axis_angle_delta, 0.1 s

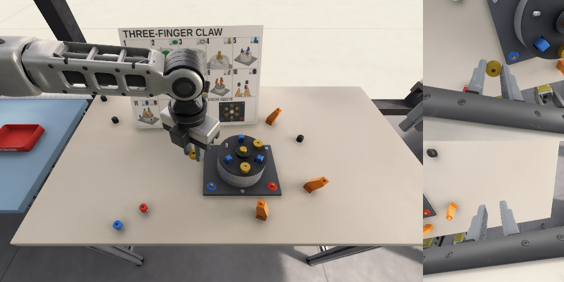R 399 -437 192, -1 0 -100, 1 -100 0, 22. L 379 42 117, 0 0 -100, -53 -85 0, 24. Base. Head 0 52. Camera 115 0 495, 62 0 -78, 0 -100 0

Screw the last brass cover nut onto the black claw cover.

right position: 0.0 0.0 0.0
left position: 0.9 -1.4 0.8; rotation: 0.00 0.00 1.00 16.5; gripper: 0.0
base: 0.0 0.0 0.0
